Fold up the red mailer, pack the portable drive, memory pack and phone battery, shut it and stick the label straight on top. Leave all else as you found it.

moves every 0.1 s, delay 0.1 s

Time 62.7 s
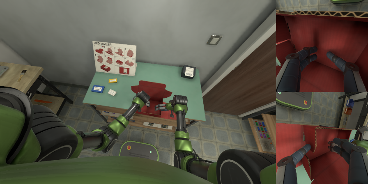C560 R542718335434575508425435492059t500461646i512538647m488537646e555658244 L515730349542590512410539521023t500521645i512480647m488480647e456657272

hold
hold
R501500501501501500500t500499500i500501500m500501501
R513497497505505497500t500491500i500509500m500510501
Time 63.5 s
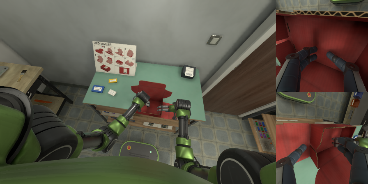C560 R550717332442578523419442493086t500448646i512551647m488550647e554658236 L515730349542590512410539521023t500520645i512480647m488480647e456657272

R507500472515507485500m500502500
R503502471515505484500
R502504471515505484500
R500507473516503485500
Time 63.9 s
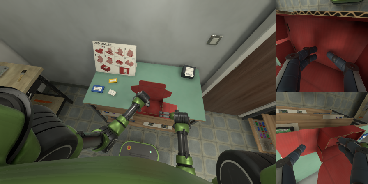C560 R554717323460581542409460491089t500446646i512552647m488553647e552655215 L515730350542590512410539522023t500520645i512480647m488480647e456657272

R498512476516501486500
R496518479517499486500
R494524482517497487500
R493530487516497488500
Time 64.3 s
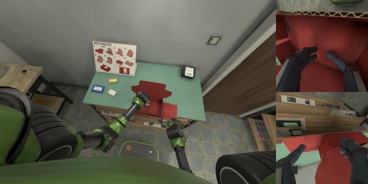C560 R554721314475577558403479486089t500446646i512552647m488553647e558649199 L515730350542590512410539522024t500521645i512480647m488480647e456657273

R494534492515498490500
R496538496513500492500
R498538500512501493500
R500529508510499494500
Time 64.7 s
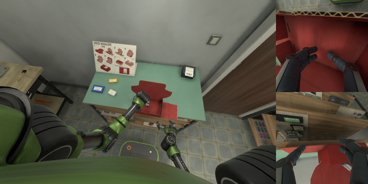C560 R552733311482569571402494481089t500446646i512552647m488553647e568648199 L515730350542590512410539522024t500521645i512480647m488480647e456657273

R502518515508497495500
R503504519505496495500
R503494518503495495500
R501483513501496494500
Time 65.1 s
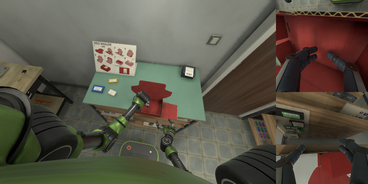C560 R553739315484563576403502478089t500446646i512552647m488553647e567651205 L515730350542590512410539522024t500521645i512480647m488480647e456657272

R498474509501496493500
R494470507500495491500
R491469509500494490500t500499499
R488472512499495489500
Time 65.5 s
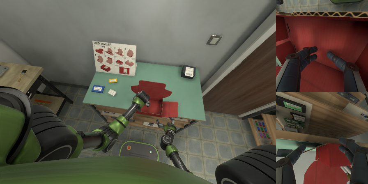C560 R552730318485564576405511472088t500447646i512552647m488553647e568650204 L515730350542590512410539522024t500521645i512480647m488480647e456657273

R486475514499496488500
R484479516499498489500
R483482517499499489500
R482485516499499488500
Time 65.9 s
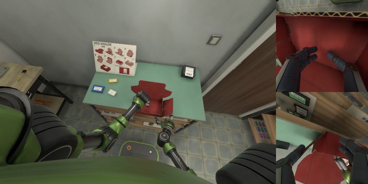C560 R548722322491566575408523468090t500445645i512552647m488553647e572651206 L515730350542590512410539522024t500521645i512480647m488480647e456657272

R482488515499497487500
R483490513499495487500
R484492511499495488500 Lt500527504
R483495509499496490500t500501501m500498500
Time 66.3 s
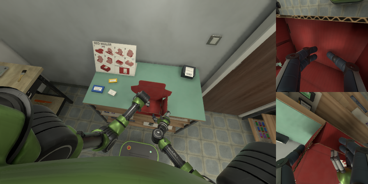C560 R542718327499568574414537465091t500445645i512552647m488555646e573653214 L515730350542590512410539522024t500521645i512480647m488480647e456657273

R483497507500497493500
R484499506
R485501506500499500500m500497501
R486502505500499504500t500502500 Lt500526503
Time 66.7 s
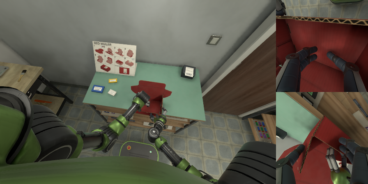C560 R537716328501568573419543461092t500445646i512552647m488554646e572654218 L515730350542590512410539522024t500521646i512480647m488480647e456657273

R487504505500497507500m500497501
R488506504500494511500t500504500i500498500m500496500
R491508503500491513500t500508501i500495500m500496500
R496510500500489513500
